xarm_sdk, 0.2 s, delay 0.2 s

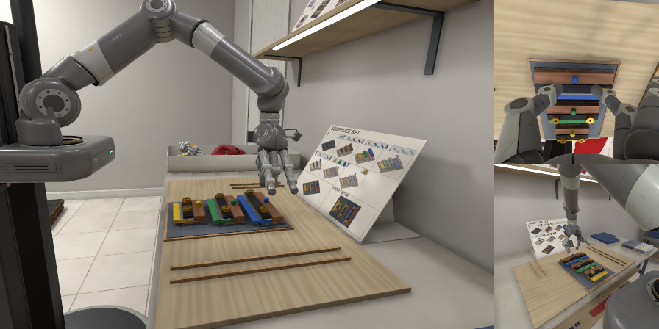R 638 -37 108, 1 -5 -100, 9 -99 5, 52, tips 0 -38 176, 30 124 157, 0 37 178, -30 125 157. Base. Camera 449 -776 341, 16 96 -23, 99 -16 4
arm.set_servo_cartesian([637.8, -37.4, 108.2, 177.1, -0.3, 5.2])
arm.set_gripper_position(289)
arm.move_thumb(0.0, -38.0, 175.8)
arm.move_index(30.3, 124.4, 157.3)
arm.move_middle(0.0, 37.1, 178.4)
arm.move_ring(-30.3, 124.7, 157.0)
base.move(0.0, 0.0, 0.0)

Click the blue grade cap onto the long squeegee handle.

arm.set_servo_cartesian([590.3, -41.1, 187.8, 177.8, 0.1, 5.2])
arm.set_gripper_position(335)
arm.move_thumb(0.0, -42.6, 175.7)
arm.move_index(30.3, 124.3, 157.4)
arm.move_middle(0.0, 40.6, 178.3)
arm.move_ring(-30.3, 124.2, 157.5)
